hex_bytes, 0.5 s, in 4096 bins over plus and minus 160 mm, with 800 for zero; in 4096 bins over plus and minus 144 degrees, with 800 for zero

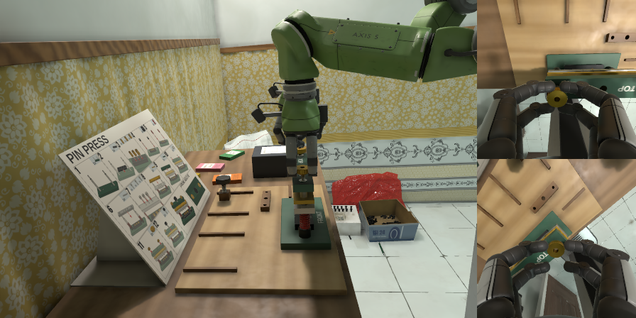R 126 245 823, 0 100 0, 76 0 65, 21, tips 18 -18 131, 18 19 130, -18 18 131, -18 -18 130. L 104 257 664, 0 100 0, 17 0 99, 5, tips 19 11 130, 18 -10 131, -18 -10 131, -18 10 131. Base. Camera 420, -3 31 95, 100 9 0

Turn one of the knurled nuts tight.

7FA7FA913800800800E7080084C7FF8007BD7FE8007BD7FE8008437FE7F280286C7EC7ED7FFF8B800800800800800800800800800800800800800800800
